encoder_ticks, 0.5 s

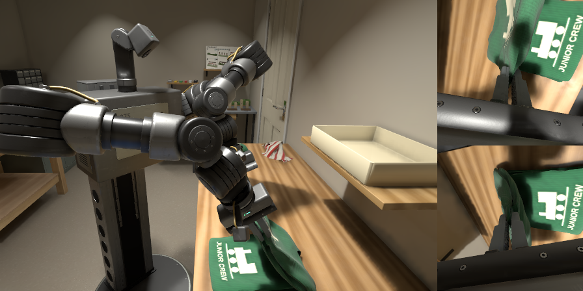R joints 108 18 -110 84 -44 16 26, 643 -26 193, 22 49 -84, -58 -63 -52, 6. L joints 123 3 -116 114 -71 -2 -29, 529 82 193, 45 13 -89, -62 -66 -41, 7. Torso joints 678. Base. Camera 855 -434 566, -62 71 -34, 75 66 2
3276,2248,798,3000,1552,2232,2340,6,3447,2080,732,3339,1237,2027,1715,7,678,0,0,2048

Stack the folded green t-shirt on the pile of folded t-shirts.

3239,2306,787,3073,1570,2198,2323,4,3408,2007,716,3372,1243,1960,1819,5,679,0,0,2048
